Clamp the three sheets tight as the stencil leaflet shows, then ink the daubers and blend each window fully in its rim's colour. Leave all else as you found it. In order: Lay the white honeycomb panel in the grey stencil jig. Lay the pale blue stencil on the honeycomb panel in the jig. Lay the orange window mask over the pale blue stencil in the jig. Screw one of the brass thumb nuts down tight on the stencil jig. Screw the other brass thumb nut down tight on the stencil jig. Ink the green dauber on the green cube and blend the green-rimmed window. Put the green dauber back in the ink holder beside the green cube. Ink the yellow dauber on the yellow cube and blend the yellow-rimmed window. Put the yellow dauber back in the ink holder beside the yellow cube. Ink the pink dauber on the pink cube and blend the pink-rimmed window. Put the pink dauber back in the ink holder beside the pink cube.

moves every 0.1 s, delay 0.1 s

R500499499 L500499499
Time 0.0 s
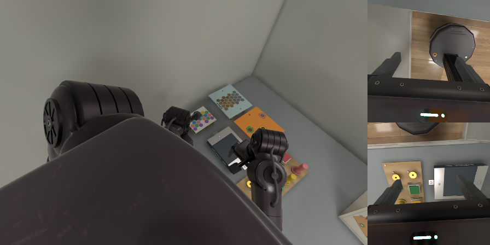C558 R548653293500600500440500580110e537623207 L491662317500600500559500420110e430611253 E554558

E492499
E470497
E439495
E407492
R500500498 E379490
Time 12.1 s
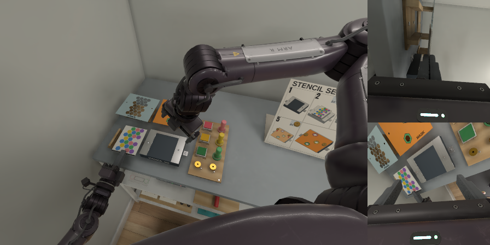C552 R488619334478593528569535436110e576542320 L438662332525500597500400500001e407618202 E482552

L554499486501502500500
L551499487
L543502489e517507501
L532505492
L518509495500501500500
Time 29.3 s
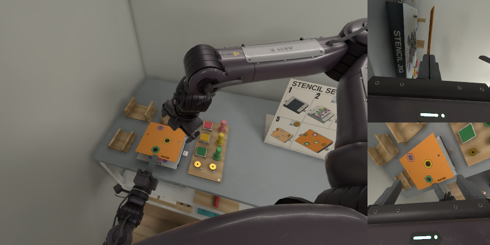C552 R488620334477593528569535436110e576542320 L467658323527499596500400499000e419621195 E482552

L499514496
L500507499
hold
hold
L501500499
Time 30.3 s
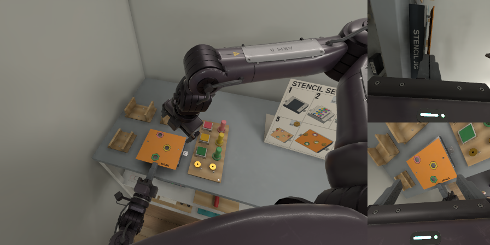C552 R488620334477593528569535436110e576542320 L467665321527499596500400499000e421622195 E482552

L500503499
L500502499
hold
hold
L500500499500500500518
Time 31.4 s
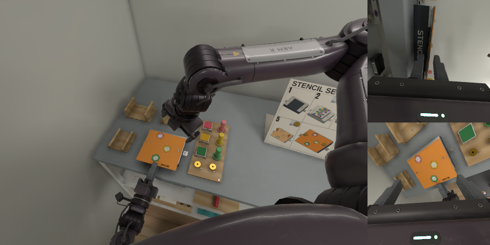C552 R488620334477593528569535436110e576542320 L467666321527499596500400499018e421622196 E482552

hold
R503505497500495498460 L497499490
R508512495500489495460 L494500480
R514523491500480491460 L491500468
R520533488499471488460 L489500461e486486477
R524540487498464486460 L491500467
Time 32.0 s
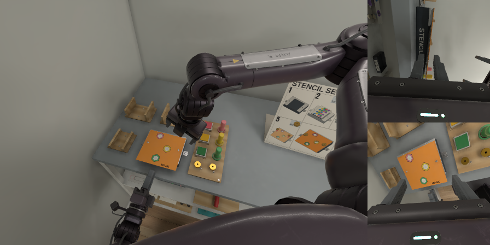C552 R494630331482596521588525459077e577545320 L463667309527499596500400499018e417618187 E482552

R527544486497460486465e502511500 L495499479
R527545486496459487500e499510501 L497500490
R526543487496460489500e499510501
R521538489495466491500
R515531491495474493500
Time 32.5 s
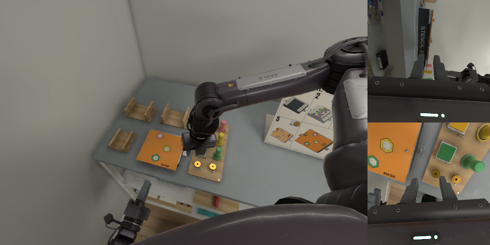C552 R508653324495600505596503528042e577551320 L461667303527499596500400499018e415616184 E482552

R508522493496482495500
R504513496497490497500 L500499499
R501505498
R500501499
hold
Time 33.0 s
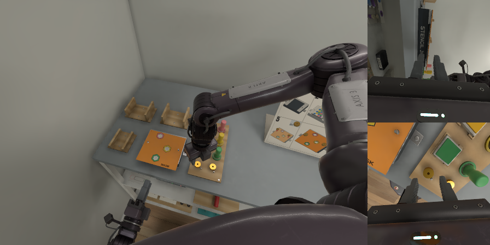C552 R510660323500600500590500545042e574554321 L461666303527499596500400499018e415616184 E482552

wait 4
R500498499
hold
hold
hold
R500506499
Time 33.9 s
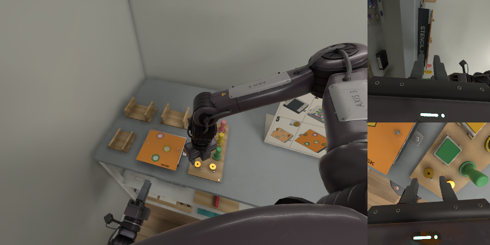C552 R510660323500600500590500544042e574554321 L461666303527499596500400499018e415616184 E482552

R500512500
R500520500
R500524499500499500478
R499520498
R500512499
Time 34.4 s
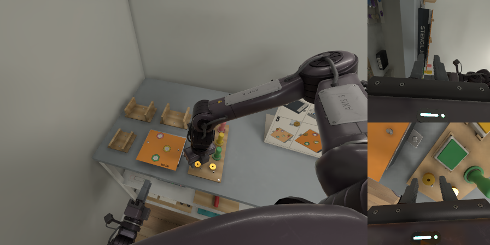C552 R510670323500600500589500545042e571559322 L461666303527499596500400499018e415616184 E482552

R500505499
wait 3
R500500499500500500492
hold
hold
R500494499500492500500
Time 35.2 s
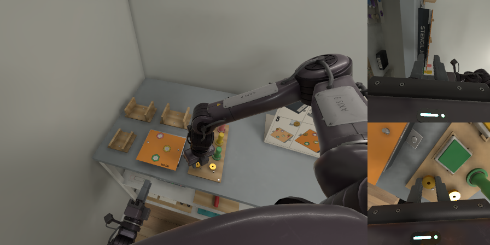C552 R510671323500600500589500545025e571560322 L461666303527499596500400499018e415616184 E482552

R500486499500482500500e500488501
R497477501500469500500e497478503
R492472503500459500500
R478478508500455500500
R463489515500455500500
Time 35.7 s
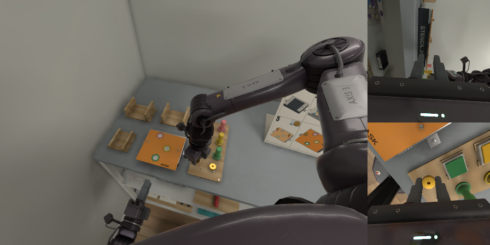C552 R505660325500600500547500588025e567550324 L461666303527499596500400499018e415615184 E482552

R453496520500455500500
R449498522500453500500
R448498522501452500500e442492501
R448498521501452501500e441492496
R449497522500452501500e444497492
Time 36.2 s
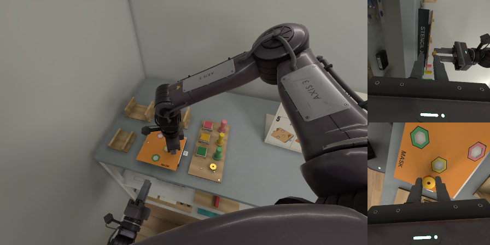C552 R478660337500600500461500592025e538547325 L462667303527499596500400499018e416616184 E482552

R451498522500454500500e448508489
R457501519501459500500
R465503515501465501500
R477503510500475501500
R488503505500485501500
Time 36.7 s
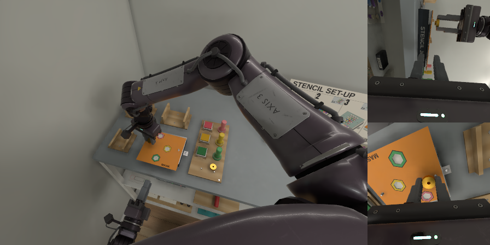C552 R457661346500600499411501545025e515550318 L462667303527499596500400499018e416616184 E482552

R496502502501493501500
R500500501
hold
hold
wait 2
R503499499
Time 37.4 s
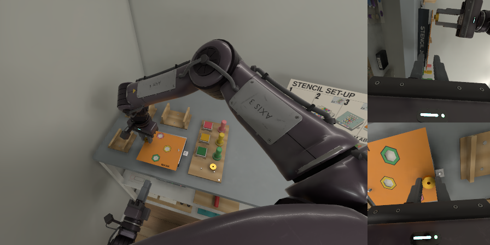C552 R455662347500600500408499540025e513551317 L462667303527499596500400499018e416616184 E482552

R504500499
hold
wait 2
R501499499
R500499499
hold
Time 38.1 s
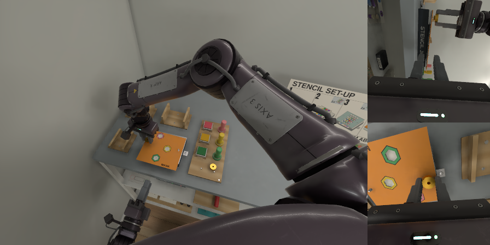C552 R455662347500600500408500540025e513551317 L462667303527499596500400499018e416616184 E482552

R501500499
R501501499
R501502499
R501502499
R501503499500500500500
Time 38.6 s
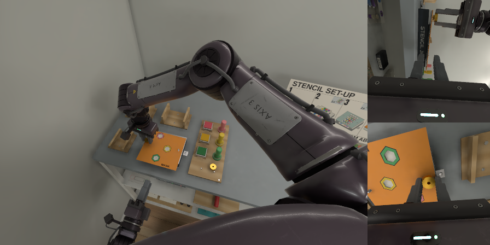C552 R455663347500600500408500540025e512552317 L462667303527499596500400499018e416616184 E482552

R501503500
R501502500
R501501499
hold
hold
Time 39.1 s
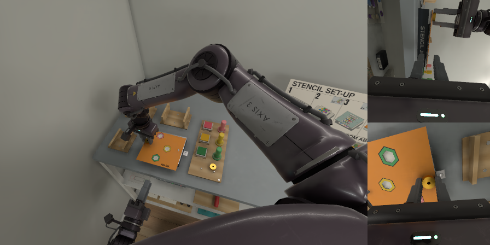C552 R455664347500600500408500540025e512553317 L462667303527499596500400499018e416616184 E482552

R501501499500523500500
R501501499500546500500
R501501499500555500500
R501501499500556500500
R501501499500557500500
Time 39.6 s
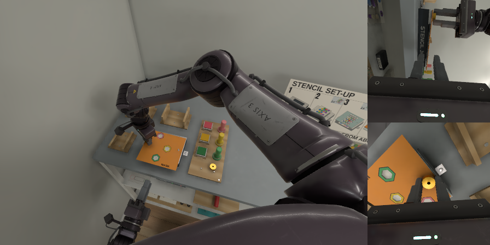C552 R455664347500600500450500587025e514558318 L462667303527499596500400499018e416616184 E482552

R501500499500556500500
R501500499500556501500
R501500499500556501500
R501500499500556500500
R501500499500556500500
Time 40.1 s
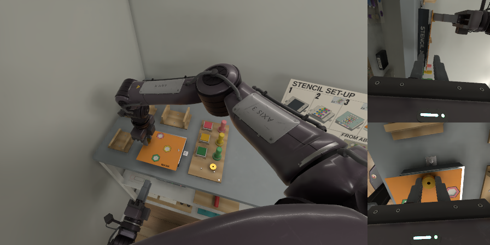C552 R455664347500600500551500586025e516566318 L462667303527499596500400499018e416616184 E482552

R501500499500556500500
R501500499500556500500
R501500499500556500500
R501500498500555500500
R501500498500555500500
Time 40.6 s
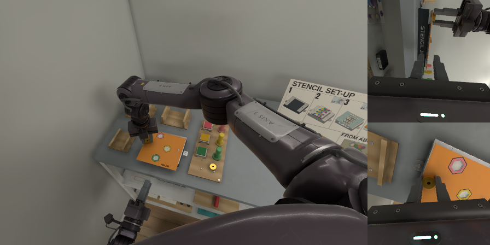C552 R455664347500600500600500498025e518572317 L462667303527499596500400499018e416616184 E482552

R501500498500555500500
R501500498500556500500
R501500498500556500500
R501500499500555500500
R501500499500555500500
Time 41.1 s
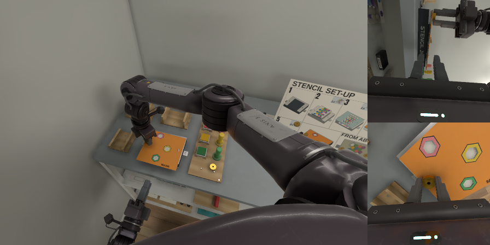C552 R455664347500600500548500412025e519577316 L462667303527499596500400499018e416616184 E482552

R501500499500555500500
R501500499500555500500
R500500499500555500500
R500500499500556500500
R501500499501556500500
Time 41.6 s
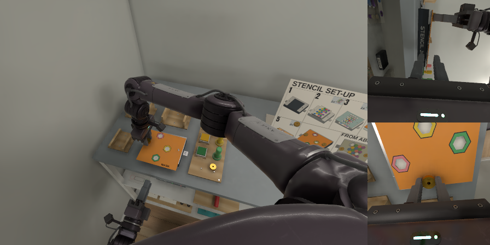C552 R455664347500600500449500414025e518581314 L461667303527499596500400499018e416616184 E482552

R501500499501555500511
R501500499500555500500
R501500499500548500500
R501500499500509500500
R501499499500467500500
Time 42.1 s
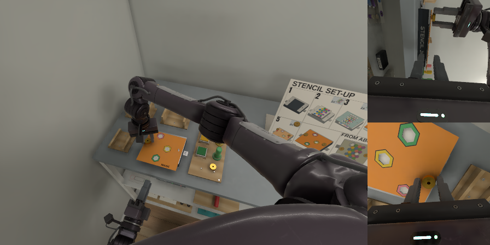C552 R455664347500600500401500488036e519584312 L462667303527499596500400499018e416616184 E482552

R501498500500448501500
R502499499500445501500e500490505
R502499499501445500500
R501499499501445500500
R501499499500445500500
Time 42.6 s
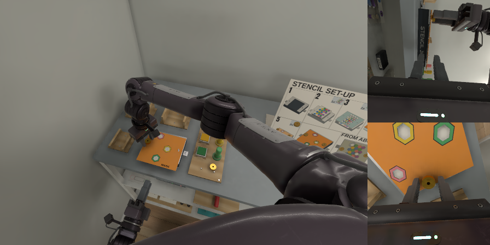C552 R455664347500600500453500412036e519580315 L462667303527499596500400499018e416616184 E482552

R501499499500444500500
R501499499500444500500
R502499499500445500500
R501498499500445500500
R501499499500445500500
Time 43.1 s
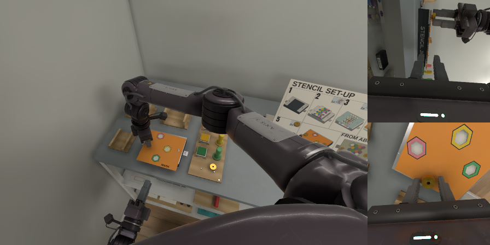C552 R455664347500600500553500415036e519576316 L462667303527499596500400499018e416616184 E482552

R501499499500445500500
R502499499500445500500
R501499499500445500500
R501499500500444500500
R501499499500444501500
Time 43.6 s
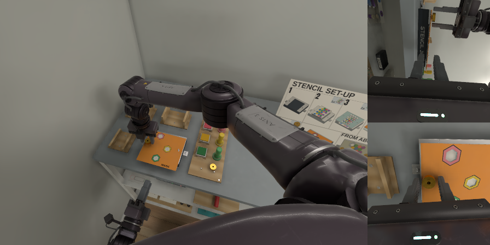C552 R455664347500600500600500504036e518571317 L462667303527499596500400499018e416616184 E482552

R502499499500445501500e498487503
R502499499500445500500
R501499499500445500500
R501499499500445500500
R501499499500445500500
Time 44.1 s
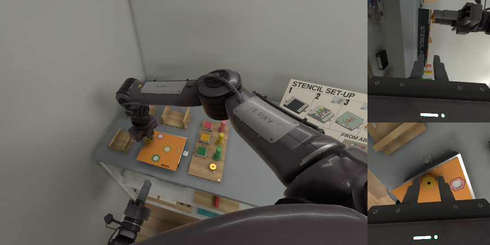C552 R455664347500600500547500588036e516565318 L462667303527499596500400499018e416616184 E482552

R501499499500445500500
R502499499500445500484
R502499499500445501500
R501499499500452501500
R501499499500491500500
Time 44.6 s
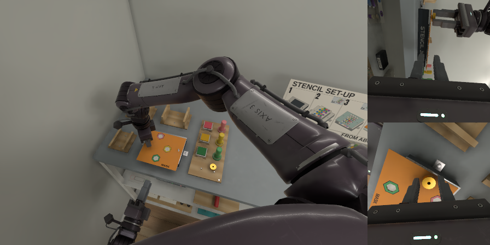C552 R455664347500600500448500585027e514558318 L462667303527499596500400499018e416616184 E482552

R501499499500533500500
R501499499500552500500
R501499499500556500492
R501499499500556500500
R501499499500556500500
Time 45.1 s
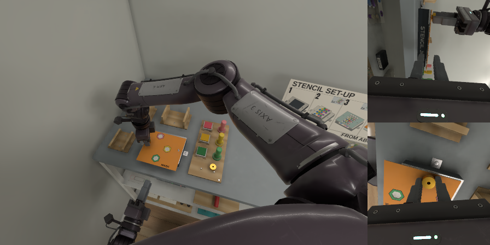C552 R455664347500600500512500599026e516564318 L462667303527499596500400499018e416616184 E482552

R501499499500555501500
R501499499500555501500
R501499499500555500500
R501499499500555500500
R501499499500555500500
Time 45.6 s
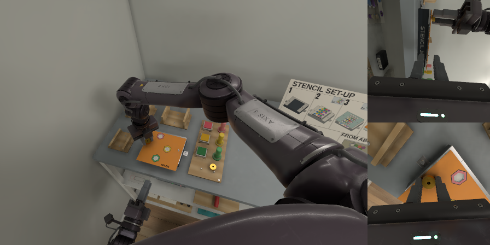C552 R455665347500600500592500539026e518570317 L462667303527499596500400499018e416616184 E482552

R501499499500556500500
R501499499500556500500
R501499499500555500500
R501498499500555500500
R501498499500555500500
